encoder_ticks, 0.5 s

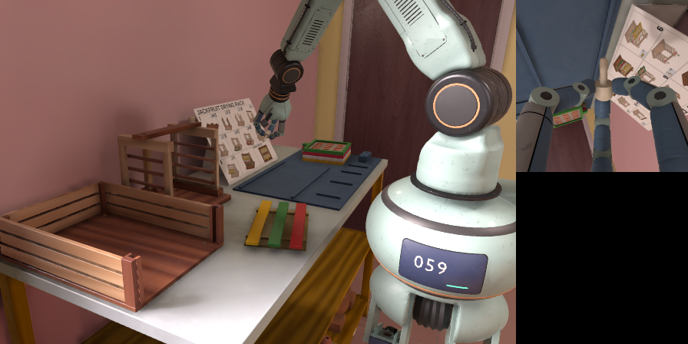R joints 109 32 113 -71 14 73, -263 -532 1007, -43 -39 -81, -28 -80 53, 14, tips 0 -15 147, 16 10 147, -9 6 145. Torso joints 318. Base. Camera 839 -10 1253, -85 -43 -30, -46 89 2
3288,2414,3335,1242,2205,2876,14,0,-15,147,16,10,147,-9,6,145,318,0,0,2048

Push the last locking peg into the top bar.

3122,2399,3358,851,2365,3230,0,0,-2,141,1,-5,137,-2,2,141,318,0,0,2048
